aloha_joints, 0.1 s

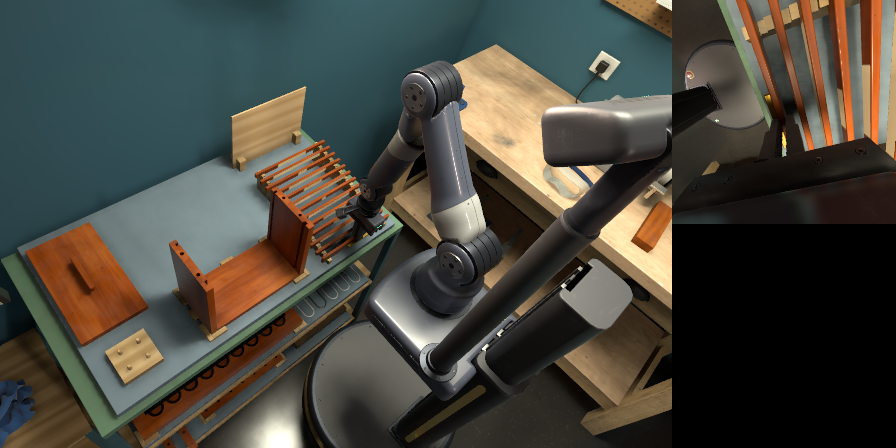R joints 2 48 119 1 13 -94, 356 -11 64, 0 0 -100, 100 2 0, 8. Torso joints 580. Base. Camera -63 687 1146, 36 -49 -79, -65 -74 17
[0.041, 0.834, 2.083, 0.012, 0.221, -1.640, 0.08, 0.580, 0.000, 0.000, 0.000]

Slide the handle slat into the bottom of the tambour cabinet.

[0.040, 0.756, 2.095, 0.009, 0.288, -1.636, 0.00, 0.580, 0.000, 0.000, 0.000]
